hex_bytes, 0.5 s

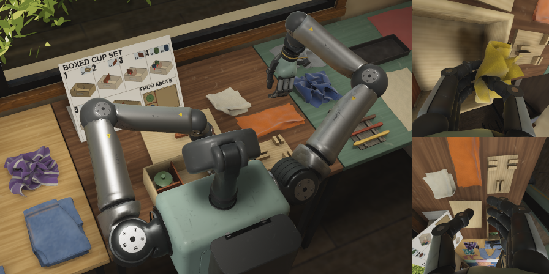R 304 1296 1254, -20 98 -9, 43 1 -90, 24, tips 0 -22 145, 23 20 146, 0 20 146, -23 20 147. L 127 1454 1034, 31 94 15, 85 -34 41, 1, tips 0 11 143, 23 -5 145, 0 -8 147, -23 -3 145. Base. Camera 1554, 4 78 62, 100 -5 0

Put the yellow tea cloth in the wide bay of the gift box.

800800800800800800CE38008008008008008008008008008008008008076159037E28057FEFFE800800800800800800800800800800800800800800800
